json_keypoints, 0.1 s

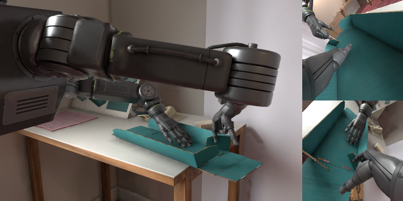R 507 -359 795, -11 -18 -98, 52 83 -21, 56, tips 13 -11 103, 13 79 106, 5 37 62, -8 34 55, -18 33 50. L 543 -146 727, 8 -6 -99, 21 98 -5, 25, tips 46 -87 62, 22 -120 82, 4 -129 86, -15 -121 82, -33 -103 72. Base. Camera -263 -597 1082, 82 53 -20, 54 -84 -1
{"right": {"points": [520.4, -337.9, 912.7, 487.8, -390.6, 803.2, 527.0, -327.5, 787.4], "thumb": [12.8, -10.7, 103.2], "index": [12.9, 79.1, 106.4], "middle": [5.3, 36.7, 62.0], "ring": [-8.4, 33.5, 55.2], "little": [-18.2, 32.9, 50.1]}, "left": {"points": [533.8, -138.5, 846.5, 547.8, -124.1, 726.1, 538.5, -168.0, 728.1], "thumb": [46.3, -87.1, 62.4], "index": [22.5, -120.3, 81.9], "middle": [3.7, -128.9, 85.7], "ring": [-14.7, -121.3, 82.3], "little": [-33.1, -102.9, 72.3]}, "base": [0.0, 0.0, 0.000]}

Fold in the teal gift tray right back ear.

{"right": {"points": [521.1, -338.0, 912.1, 488.4, -390.9, 802.6, 527.7, -327.6, 786.8], "thumb": [12.8, -10.2, 103.0], "index": [12.9, 80.0, 105.4], "middle": [5.3, 36.7, 61.4], "ring": [-8.5, 33.6, 54.5], "little": [-18.0, 32.9, 50.2]}, "left": {"points": [532.7, -140.9, 839.1, 545.7, -128.3, 719.5, 539.3, -157.6, 719.5], "thumb": [46.4, -87.1, 62.4], "index": [23.5, -123.3, 75.9], "middle": [8.7, -107.9, 101.7], "ring": [-14.7, -121.2, 82.3], "little": [-33.2, -103.3, 71.0]}}
